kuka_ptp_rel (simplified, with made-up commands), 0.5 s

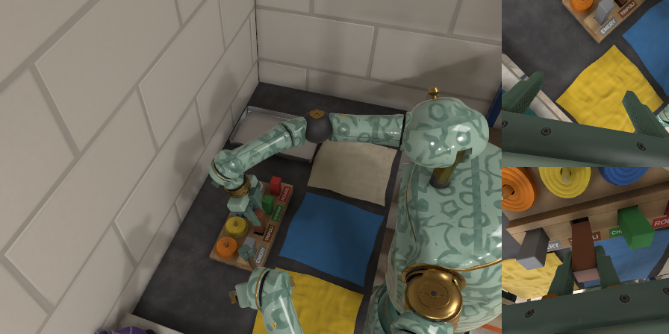R joints 100 2 -82 55 152 -134 111, 534 -6 907, -38 3 -92, -8 -100 0, 28. L joints 92 71 -58 123 134 -102 25, 460 251 1009, 22 -37 -90, -87 -50 0, 110. Torso joints 223. Base. Camera 310 679 1987, 21 -61 -77, -96 -26 -5

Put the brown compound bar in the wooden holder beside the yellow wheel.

R: PTP_REL {A1 -1.89, A2 -0.02, A3 0.25, A4 -0.14, A5 -2.80, A6 1.50, A7 -1.59}
R: GRIP(24.1)
L: PTP_REL {A1 0.02, A2 -0.05, A3 -0.02, A4 -0.02, A5 -0.01, A6 -0.02, A7 0.03}
